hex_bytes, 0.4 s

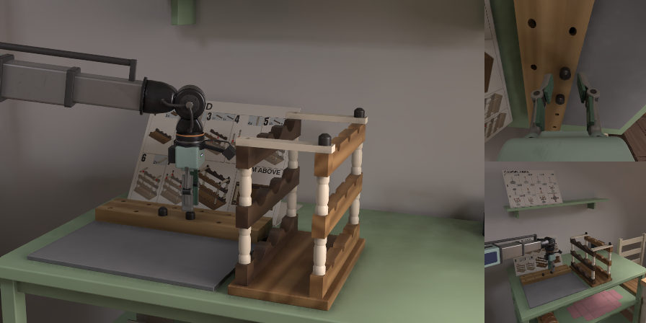R -112 456 1526, 0 100 0, -16 0 -99, 40. Camera 1336, 0 23 97, 100 -1 0

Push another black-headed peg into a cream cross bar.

8027FC8A980080080094D
